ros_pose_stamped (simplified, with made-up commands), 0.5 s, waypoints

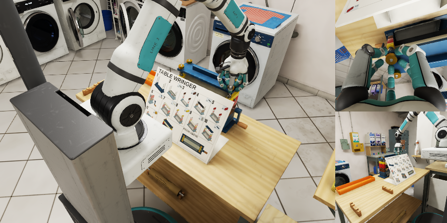R 606 -71 260, 0 0 -100, 93 37 0, 39, tips 0 -27 146, 26 -9 147, 16 23 147, -16 22 146, -27 -9 147. Base. Camera -221 -429 879, 56 50 -67, 66 -75 -1
pose: {position: {x: 0.6065, y: -0.0705, z: 0.2598}, orientation: {x: 0.562, y: 0.827, z: 0.002, w: 0.002}}
gripper: {position: 0.0389}
thumb: {thumb_x: 0.0000, thumb_y: -0.0271, thumb_z: 0.1465}
index: {index_x: 0.0260, index_y: -0.0087, index_z: 0.1466}
middle: {middle_x: 0.0159, middle_y: 0.0226, middle_z: 0.1469}
ring: {ring_x: -0.0164, ring_y: 0.0223, ring_z: 0.1465}
little: {little_x: -0.0267, little_y: -0.0085, little_z: 0.1467}
base: {forward: 0.0000, left: 0.0000, turn_left: 0.000}

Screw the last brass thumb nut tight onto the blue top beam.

pose: {position: {x: 0.6072, y: -0.0706, z: 0.2601}, orientation: {x: 0.085, y: 0.996, z: 0.002, w: 0.000}}
gripper: {position: 0.0390}
thumb: {thumb_x: 0.0000, thumb_y: -0.0267, thumb_z: 0.1469}
index: {index_x: 0.0259, index_y: -0.0086, index_z: 0.1466}
middle: {middle_x: 0.0158, middle_y: 0.0225, middle_z: 0.1469}
ring: {ring_x: -0.0163, ring_y: 0.0220, ring_z: 0.1463}
little: {little_x: -0.0273, little_y: -0.0090, little_z: 0.1463}
base: {forward: -0.0001, left: 0.0000, turn_left: 0.000}
